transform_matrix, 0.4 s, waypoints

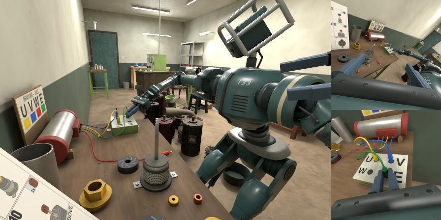R 492 -315 65, 80 34 -49, 39 -92 0, 14. L 292 304 322, 55 -79 -27, -72 -62 33, 110. Base. Camera 630 485 348, -38 -87 -31, -92 39 3
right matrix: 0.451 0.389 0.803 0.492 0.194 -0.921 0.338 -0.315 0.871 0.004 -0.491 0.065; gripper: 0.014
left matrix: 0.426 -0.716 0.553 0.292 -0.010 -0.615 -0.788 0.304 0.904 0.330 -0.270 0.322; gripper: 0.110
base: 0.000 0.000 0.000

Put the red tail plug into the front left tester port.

right matrix: 0.446 0.389 0.806 0.492 0.193 -0.921 0.338 -0.316 0.874 0.005 -0.486 0.067; gripper: 0.029
left matrix: 0.426 -0.716 0.553 0.291 -0.010 -0.615 -0.788 0.304 0.905 0.331 -0.269 0.322
